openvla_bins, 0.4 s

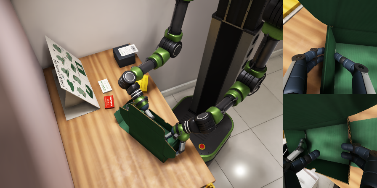R 15 146 1264, 17 88 44, -67 -22 71, 48, tips 0 -32 130, 12 34 132, -12 33 132. L 135 276 1210, -44 84 33, -73 -54 42, 20, tips 0 18 143, 12 -19 144, -12 -19 145. Base. Camera 1158, -1 -62 -79

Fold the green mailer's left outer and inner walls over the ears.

128 127 128 128 128 128 98 128 128 128 128 125 127 128 126 128 126 135 133 117 112 140 20 128 130 130 128 126 130 128 128 129 128 128 128
